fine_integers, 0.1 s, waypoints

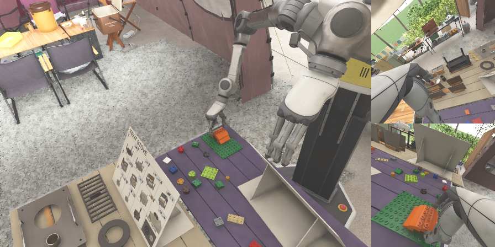R 258 -453 50, 7 25 -97, 97 -26 0, 39, tips 12 12 133, 16 87 135, 7 49 68, -12 47 60. L 659 45 624, 0 0 -100, -100 0 0, 104, tips 9 10 133, 25 -112 135, 7 -113 135, -11 -113 131. Base. Camera 1090 192 1057, -51 -54 -67, -68 73 -7
25770,-45324,5049,-23533,-18078,-3099,3945,1235,1232,13350,1625,8740,13538,679,4853,6758,-1150,4665,6015,65897,4513,62431,22220,-22208,-45,10370,877,992,13309,2488,-11245,13485,650,-11257,13531,-1132,-11316,13131,0,0,0

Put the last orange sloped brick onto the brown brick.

25786,-45262,5021,-23532,-18072,-3122,3781,1240,1219,13315,1653,8704,13543,678,4805,6800,-1103,4613,6054,65908,4519,62436,22225,-22205,-26,10370,877,992,13309,2488,-11245,13485,650,-11257,13531,-1132,-11316,13131,79,62,3
